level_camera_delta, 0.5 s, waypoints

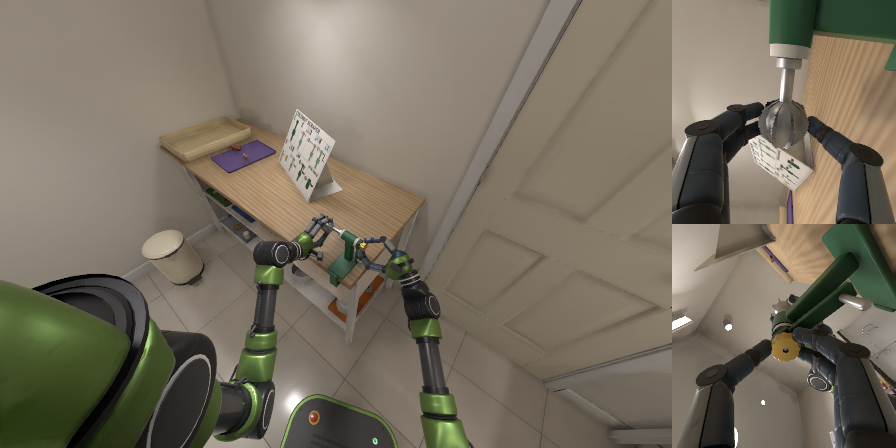R 93 564 441, -79 0 61, -40 75 -53, 21, tips 0 -20 144, 12 18 145, -12 19 146. L -31 567 536, 64 0 77, 0 100 0, 43, tips 0 31 145, 12 -30 146, -12 -29 146. Base. Head 16 46. Camera 1550, 0 72 69, 100 0 0

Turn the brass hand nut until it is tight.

R501499500485502513485t500524489i500482493m500480492 L500499499500500499485t500474492i500520494m500520493 B500500500 E500500
